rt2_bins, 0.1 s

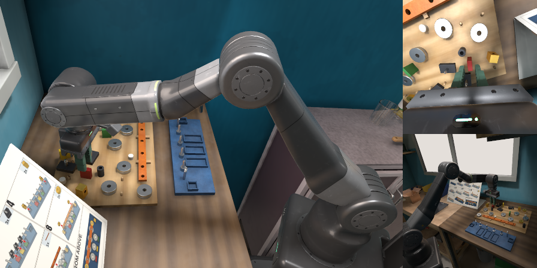R 720 146 919, 0 0 -100, -27 96 0, 23. Base. Camera 335 555 1509, 18 -75 -64, -92 -36 17

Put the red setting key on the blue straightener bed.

0 128 128 125 128 128 129 202 128 128 128
